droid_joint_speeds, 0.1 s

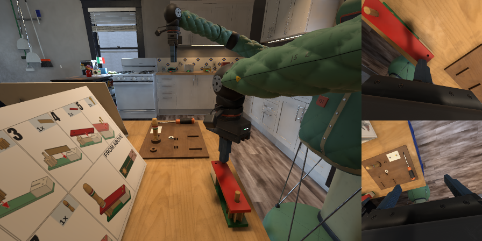R joints 125 42 -106 90 -65 98 -135, 802 -255 335, 0 0 -100, 0 -100 0, 110. L joints 125 56 -124 126 103 -76 100, 616 258 70, 0 0 -100, 61 -79 0, 0. Torso joints 476. Camera 714 663 327, 6 -94 -34, -100 -6 -1

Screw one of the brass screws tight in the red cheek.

[0.00, 0.00, 0.00, 0.00, 0.00, 0.00, 0.00, 0.00, 0.05, -0.05, -0.09, -0.02, 0.04, 0.05, 2.10, 1.00, 0.003]
